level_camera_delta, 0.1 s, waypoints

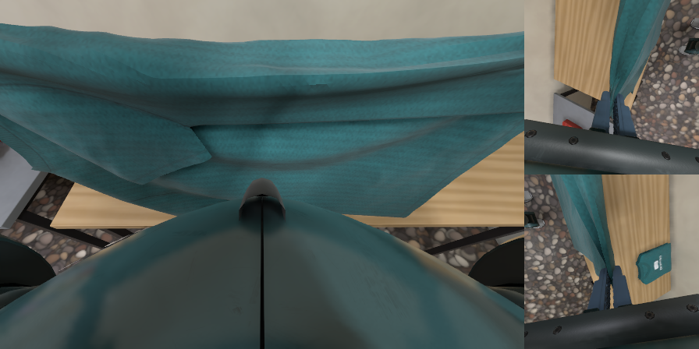R 307 69 178, 1 91 42, 0 -42 91, 6. L -311 69 178, 0 90 43, 0 43 -90, 7. Base. Head 0 57. Camera 1417, 0 84 54, 100 0 0

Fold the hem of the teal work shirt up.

R503550488490500500501 L500549489490500500501 B500500500 E500499
